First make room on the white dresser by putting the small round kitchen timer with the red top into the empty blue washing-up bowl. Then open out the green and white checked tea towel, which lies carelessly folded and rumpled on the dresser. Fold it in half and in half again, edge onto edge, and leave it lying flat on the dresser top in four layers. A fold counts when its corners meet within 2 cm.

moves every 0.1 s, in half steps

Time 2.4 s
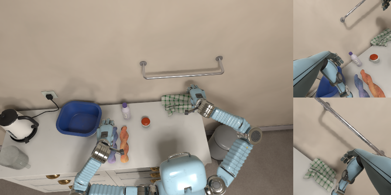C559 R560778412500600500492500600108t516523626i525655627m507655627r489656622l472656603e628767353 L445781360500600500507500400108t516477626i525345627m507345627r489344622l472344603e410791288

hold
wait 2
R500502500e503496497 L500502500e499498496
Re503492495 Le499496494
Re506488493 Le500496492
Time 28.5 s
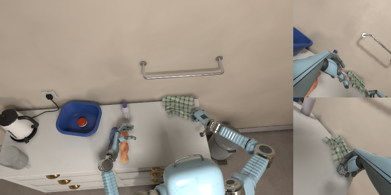C559 R578849412500600501456499590000t515586624i524591628m506591628r489590622l472593606e641774326 L471807372594524523524500403056t516447628i525375628m506375627r489374623l472371606e460818257

hold
hold
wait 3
R500494498
R500482498t503515493
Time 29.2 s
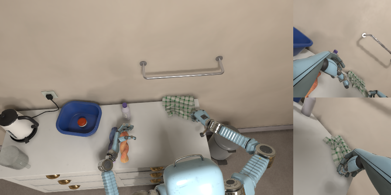C559 R578848412500600500456500590000t515586624i524591628m506591628r489590622l472593606e641773326 L471807373594524523524500403056t516447628i525375628m506375627r489374623l472371606e460818257

R498476502500494502500t502507497i499496498m500499499r500506500l500505501
R495476503500488502500t501492502i501510500m500507499r500511501l500513501
R494484501500478502500t501484503i501514500m501520500r500517500l500519500
R494492499502472502500t500484502i501514500m500518500
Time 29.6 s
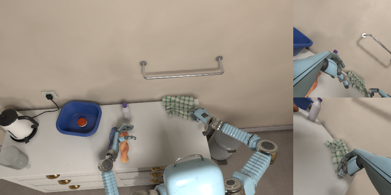C559 R577844412499600500445499584010t517577626i525602628m507604628r489604623l472608607e642766329 L471807373594524523524500403056t516447628i525375628m506375627r489374623l472371606e460818257

R496494501502474502500t500487501i500513500m500513500r500511499l501511499
R498496502502482502500t500492500r500507500
R490500500502486502500t500497501
R494500499500486502500t500497501r500502500
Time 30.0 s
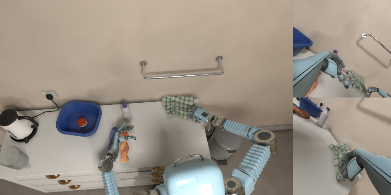C559 R575844412497600502435497576029t516567627i525612628m507612627r489612623l473616606e638754337 L471807373594524523524500403056t516447628i525375628m506375627r489374623l472371606e460818257

R505492507502482500500t500500501e431412565
R508490508504474501500e431434552
R500494502502468500500t500502498e447476537
R496498499500466500500
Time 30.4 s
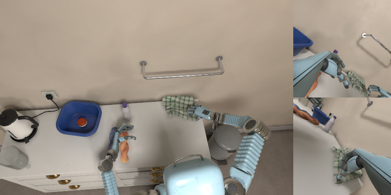C559 R575841414495600504420493560030t516566627i525612628m507612627r489613622l473616606e625741348 L471808373594524523524500403056t516447628i525375628m506375627r489374623l472371606e460818257

R496498499500468502500e474512515
R496498499500470502500t500500499
R496498499502478502500e490522506
R498498500502486500500
